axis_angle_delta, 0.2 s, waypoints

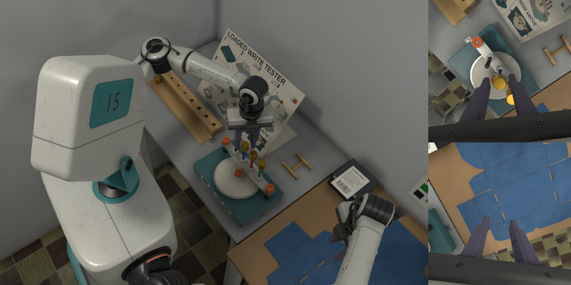R 497 -349 1040, 0 1 -100, -43 -90 -1, 40. L 488 62 1022, 0 0 -100, 90 -43 0, 38. Base. Camera 41 -422 1997, 31 46 -83, 85 -53 2

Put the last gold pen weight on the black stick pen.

right position: 0.0 0.0 0.0
left position: 0.0 0.1 2.0; rotation: -0.04 -0.08 1.00 0.5
base: 0.0 0.0 0.0
